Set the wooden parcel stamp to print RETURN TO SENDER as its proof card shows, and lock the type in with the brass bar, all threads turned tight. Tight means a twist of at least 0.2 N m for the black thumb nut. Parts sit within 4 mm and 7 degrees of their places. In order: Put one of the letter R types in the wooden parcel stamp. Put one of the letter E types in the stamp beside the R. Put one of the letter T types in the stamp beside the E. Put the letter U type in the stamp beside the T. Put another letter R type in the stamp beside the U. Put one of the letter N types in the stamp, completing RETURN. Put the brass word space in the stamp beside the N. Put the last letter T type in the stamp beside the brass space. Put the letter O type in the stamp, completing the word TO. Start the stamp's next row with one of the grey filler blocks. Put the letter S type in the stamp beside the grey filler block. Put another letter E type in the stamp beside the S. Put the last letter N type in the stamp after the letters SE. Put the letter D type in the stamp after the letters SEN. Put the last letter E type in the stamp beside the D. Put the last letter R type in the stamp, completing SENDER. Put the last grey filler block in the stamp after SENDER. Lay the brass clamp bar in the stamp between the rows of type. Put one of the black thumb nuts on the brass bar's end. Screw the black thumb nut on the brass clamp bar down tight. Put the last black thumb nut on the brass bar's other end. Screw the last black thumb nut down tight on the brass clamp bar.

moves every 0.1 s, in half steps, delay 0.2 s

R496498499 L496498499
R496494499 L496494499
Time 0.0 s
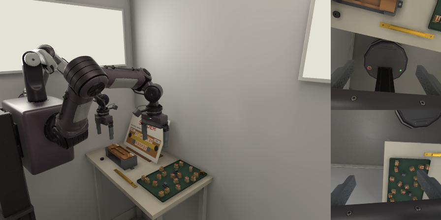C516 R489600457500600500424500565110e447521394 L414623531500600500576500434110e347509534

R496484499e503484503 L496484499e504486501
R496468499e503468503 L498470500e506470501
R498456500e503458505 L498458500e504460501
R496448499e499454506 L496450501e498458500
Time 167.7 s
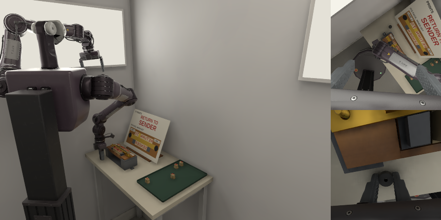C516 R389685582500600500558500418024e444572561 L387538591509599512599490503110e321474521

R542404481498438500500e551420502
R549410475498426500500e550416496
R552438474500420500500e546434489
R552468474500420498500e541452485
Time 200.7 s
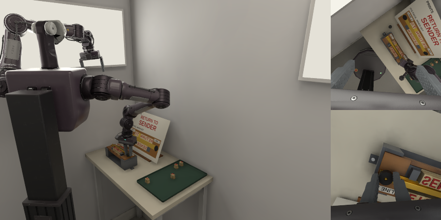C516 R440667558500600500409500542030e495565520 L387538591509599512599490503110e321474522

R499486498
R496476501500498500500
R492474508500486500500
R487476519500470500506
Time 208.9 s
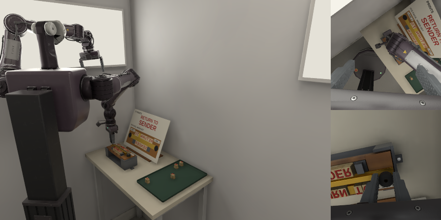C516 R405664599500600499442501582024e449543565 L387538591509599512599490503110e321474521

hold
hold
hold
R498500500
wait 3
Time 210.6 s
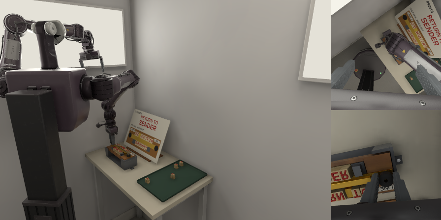C516 R404666599500600500443500582024e448545565 L387538590509599512599490503110e321474521

hold
hold
R498500500500550500500
R498500500500600500500
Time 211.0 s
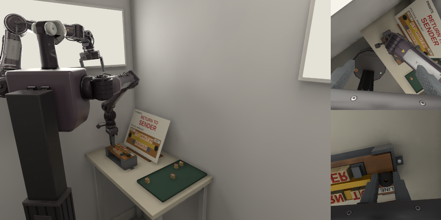C516 R404667599500600500443500582024e448546565 L387538591509599512599490503110e321474521

R498500500500616500500
R498500500500616500500
R498500500500616500500
R498500500500618500500
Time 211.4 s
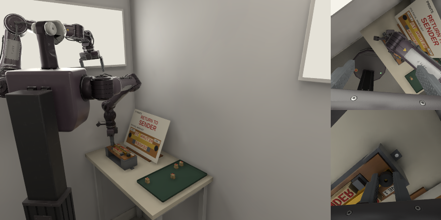C516 R404667599500600500499500600024e451551564 L387538591509599512599490503110e321474521

R499500498500618500500
R499500498500616500500
R499500498500616500500e504530491
R499500498500616500500
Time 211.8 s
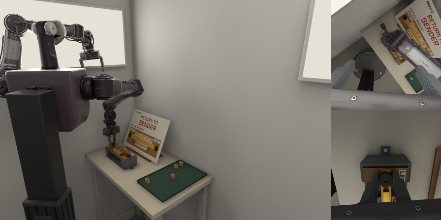C516 R404667599500600500577500563024e455559561 L387538591509599512599490503110e321474521

R499500498500616500500
R499500498500616500500
R499500498500616500500
R499500498500616500500e500524492
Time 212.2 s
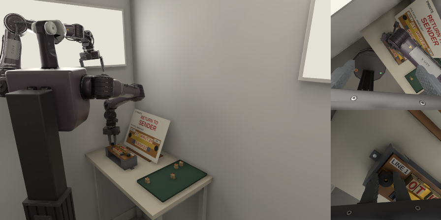C516 R405667599500600500598500479024e457565559 L387538591509599512599490503110e321474522

R499500498500616500500
R499500498500616500500
R497500497500616500500
R497500497500616500500e495518495
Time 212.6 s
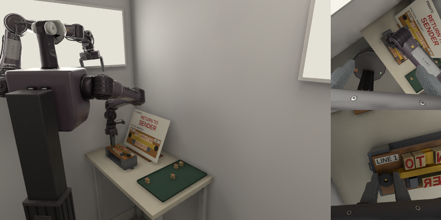C516 R405667599500600500545500411024e458571556 L387538591509599512599490503110e321474522

R497500497500616500500e496504501
R497500497500616498500e495498503
R497498497500616500500e496502501
R497498497500616500500e495498503
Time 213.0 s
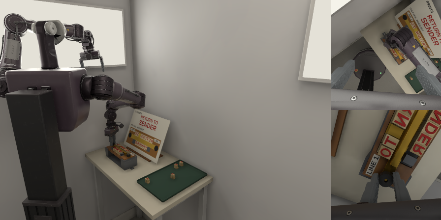C516 R405667599500600500448500414024e459575555 L388538591509599512599490503110e321474522

R497498497500616500500
R496498499500608500500e495500503
R499498498500568500500
hold
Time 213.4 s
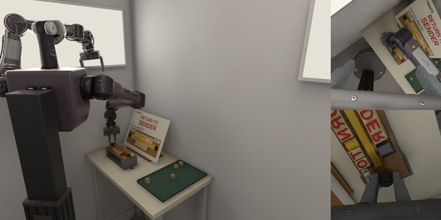C516 R405667599500600500403500476024e459576554 L387538591509599512599490503110e321474522

hold
hold
R499498498500500498510
R499498498500500498506
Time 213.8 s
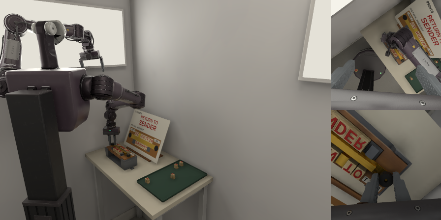C516 R405667599500600500400500505024e459575554 L387538591509599512599490503110e321474521

hold
R499498498500500500500
hold
hold
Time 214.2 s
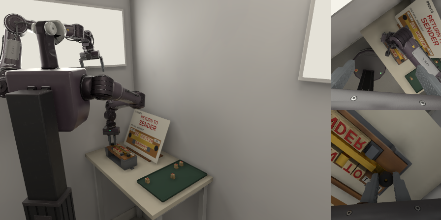C516 R405667599500600500400500505027e459575554 L387538591509599512599490503110e321474521

R499500498500492500500
R498498500500450500500e493484511
R498498501500406500500
R498498501500388500500
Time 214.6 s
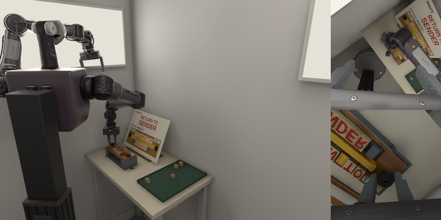C516 R405667599500600500400500498030e459575554 L387538591509599512599490503110e321474521

R499498498500384500500
R499496498502384500500e495470513
R500498498500384500500
R499498498500384500500
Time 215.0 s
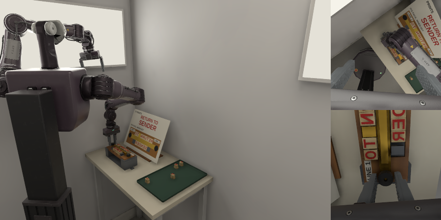C516 R404667599500600500445500416030e458568558 L387538591509599512599490503110e321474522

R499498498500384500500
R499498498500384500500e486468515
R499498498500384500500
R499496498502384500500
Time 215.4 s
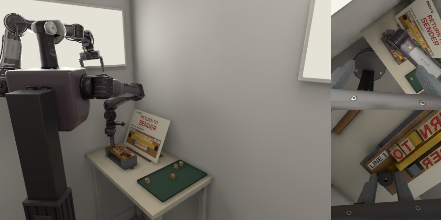C516 R405667599500600500520500402030e457564559 L387538591509599512599490503110e321473522

R499496498502384500500
R499498498500384500500e478468513
R498498500500384500500
R498498500500384500500
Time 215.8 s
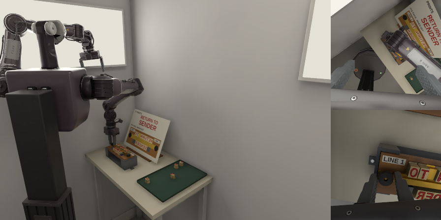C516 R405667599500600500589500455030e455556562 L387538591509599512599490503110e321474522

R499498498500384500500
R499498498500384500500e482480506
R499498498500384500500e491494502
R500498498500386500500e500506498
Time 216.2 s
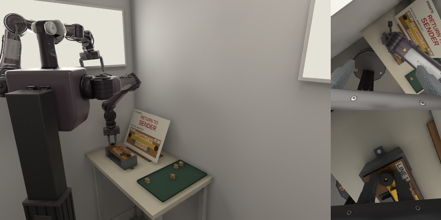C516 R404667599500600500591500542030e450549564 L387538591509599512599490503110e321473522

R500498498500384500500e498502500
R500498498500384500500e493498502
R499498498500384500500e496500499
R497498497500384500500e493500502
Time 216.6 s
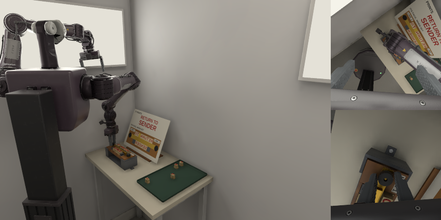C516 R405667599500600500525500597030e449548565 L387538591509599512599490503110e321473522

R499498498500392500489e491496504
R499498498500434500500
R499498498500478500500
R499498498
